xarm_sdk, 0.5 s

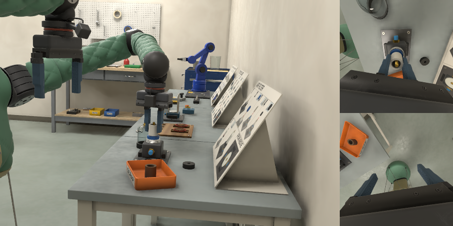R 541 -144 1061, 0 0 -100, -10 -100 0, 110. L 623 251 904, 0 0 -100, 100 -4 0, 30. Camera 1039 -846 1166, -31 93 -17, 95 32 5
right.set_servo_cartesian([540.9, -144.4, 1060.8, 180.0, -0.1, -5.7])
right.set_gripper_position(850)
left.set_servo_cartesian([622.5, 251.5, 904.1, 179.9, -0.1, 87.7])
left.set_gripper_position(234)

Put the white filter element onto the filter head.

right.set_servo_cartesian([541.0, -144.6, 1060.5, 180.0, -0.1, -5.7])
left.set_servo_cartesian([623.3, 251.0, 900.9, 180.2, 0.0, 87.8])
left.set_gripper_position(358)
